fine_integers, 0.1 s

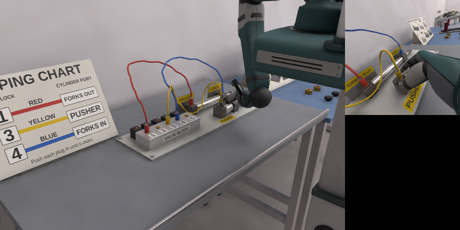R 449 -182 920, 82 16 -56, 22 -97 4, 13, tips 15 27 125, 15 67 125, 6 43 74. Base. Camera -224 851 1403, 62 -67 -41, -74 -68 1
44851,-18247,92031,-26905,-3370,-14464,1302,1522,2699,12453,1540,6677,12540,619,4325,7386,0,0,0

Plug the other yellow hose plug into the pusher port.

44879,-18301,92269,-27059,-3390,-13825,1304,1501,2685,12456,1504,6716,12588,609,4337,7411,-8,0,-1
